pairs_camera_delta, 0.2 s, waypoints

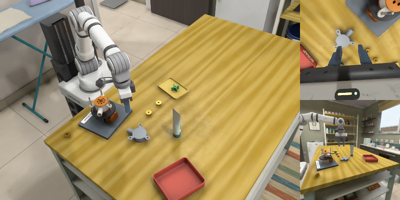R -97 25 1198, 8 72 69, -25 -66 71, 39. Camera 1025, -7 -71 -70

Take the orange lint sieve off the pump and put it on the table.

position x=-40 y=-36 z=+3 rotation rx=-1.6 ry=-14.7 rz=-14.2 grip=-13
